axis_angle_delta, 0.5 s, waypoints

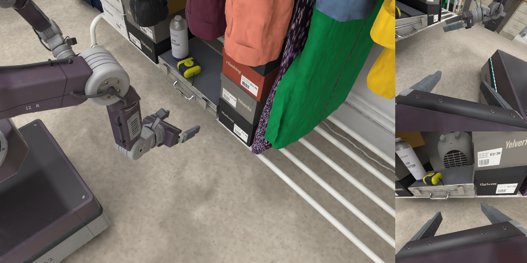R 567 -145 259, 80 26 -54, 31 -95 0, 110. L 401 166 251, 0 -83 -56, -99 -10 14, 110. Camera 187 -707 1112, 37 47 -80, 77 -64 -1

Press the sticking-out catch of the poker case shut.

done
